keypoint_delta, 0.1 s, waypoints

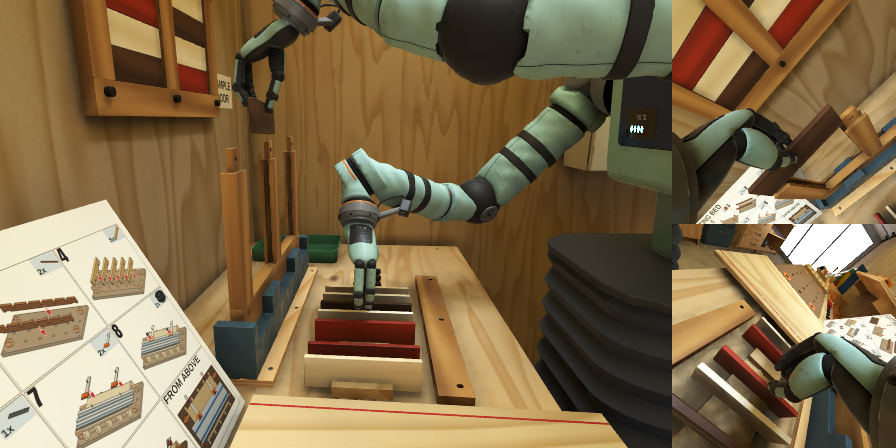R 43 267 600, 0 100 0, -9 0 -100, 15, tips 13 26 104, 18 53 105, 4 53 105. L -106 -22 640, 0 100 -1, 100 0 -10, 4, tips 13 -33 105, 18 -50 106, 3 -48 105. Base. Camera 353, 0 24 97, 100 1 0

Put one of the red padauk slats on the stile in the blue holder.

R500499501500500495500500504t500500500i500500500m500500500 L501500499495501501504501500t500491497i500504499m500505498 B501500500
